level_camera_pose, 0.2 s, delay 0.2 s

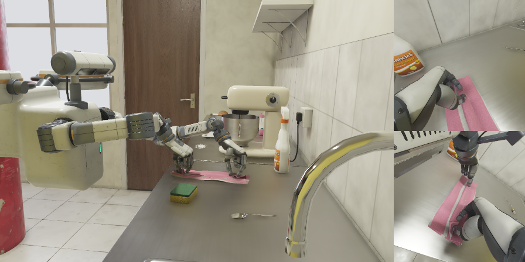R -46 398 1219, 1 99 12, 98 2 -20, 5, tips 15 32 124, 16 61 125, 7 44 70, -10 41 64, -21 39 58. L 154 397 1186, -13 88 -46, -97 -1 24, 5, tips 15 -32 124, 16 -62 125, 6 -44 71, -10 -41 63, -22 -40 56. Camera 1333, 0 19 98, 100 -2 0
R488599555501599512598502480005t500500500i500500500m500500500r500500500l500500500 L538599546487588454403499524005t500500500i500500500m500500500r500500500l500500500

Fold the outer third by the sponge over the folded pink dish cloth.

R490597553502599515598501479018t500491500i500509500m500500503r500500502l500500501 L537597545487588454403499524018t500509500i499492500m500500503r500501502l501500502
